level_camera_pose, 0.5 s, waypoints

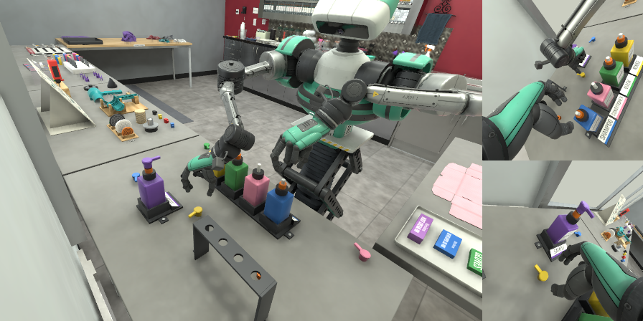R -90 468 561, -2 100 0, -96 -2 28, 50, tips 15 14 125, 24 79 125, 7 79 126, -10 40 66, -22 39 59. L 153 330 519, 0 100 0, 98 0 21, 44, tips 16 -17 124, 24 -76 126, 6 -76 125, -10 -40 66, -21 -39 60. Base. Camera 561, 4 53 84, 100 -8 0
R477617390498600500404498528050t500500500i500500500m500500500r500500500l500500500 L538583380500600500598500521044t500500500i500500500m500500500r500500500l500500500 B500500500

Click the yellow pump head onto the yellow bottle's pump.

R477628387498600501411498546050l501500500 L538583380500600500598500521043i500499500
